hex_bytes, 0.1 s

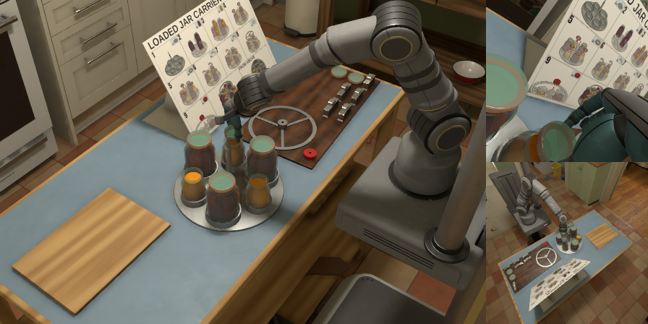R -21 901 1061, 0 100 0, -33 0 94, 29, tips 13 9 104, 13 64 105, 5 38 53. Base. Camera 1816, 0 69 73, 100 0 0

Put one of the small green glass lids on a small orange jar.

802803806800800800D4A800800800800800800800800800800800800
